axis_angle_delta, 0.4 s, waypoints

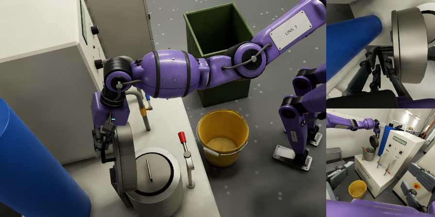R 558 -119 1166, 4 95 -31, 100 -3 5, 128. L 507 875 952, 18 43 -89, -63 -64 -44, 15. Camera 39 1101 1701, 40 -45 -80, -83 -54 -12

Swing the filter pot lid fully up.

right position: 0.0 0.0 0.0; rotation: 0.85 0.03 0.53 0.1
left position: 1.1 1.0 1.3; rotation: 0.95 -0.32 -0.01 0.8; gripper: 1.4
